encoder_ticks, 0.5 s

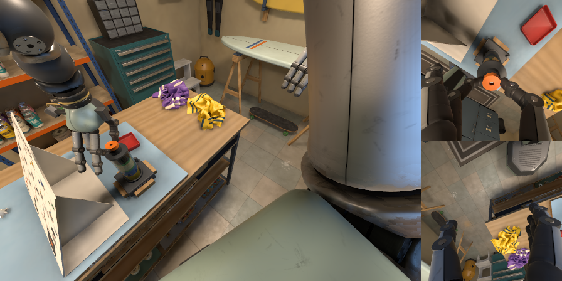R joints 150 -10 99 108 70 57 76, 347 -501 362, 0 0 -100, 0 100 0, 126, tips 0 -75 145, 23 74 147, 0 74 147, -23 74 147. L joints 132 16 -118 97 -70 38 -50, 522 73 234, 0 0 -100, 79 -61 0, 26, tips 0 23 144, 23 -90 139, 0 -21 146, -23 -89 139. Torso joints 723. Base. Camera 123 -39 578, 57 -33 -75, -50 -87 0
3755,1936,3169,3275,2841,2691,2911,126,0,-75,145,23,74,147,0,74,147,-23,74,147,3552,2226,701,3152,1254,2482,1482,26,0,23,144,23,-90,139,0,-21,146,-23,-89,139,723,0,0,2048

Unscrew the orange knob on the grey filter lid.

3754,1936,3169,3275,2840,2690,2911,126,0,-75,145,23,74,147,0,74,147,-23,74,147,3535,2229,723,3144,1229,2472,2246,11,0,6,138,23,-86,141,0,3,136,-23,-79,145,724,0,0,2048
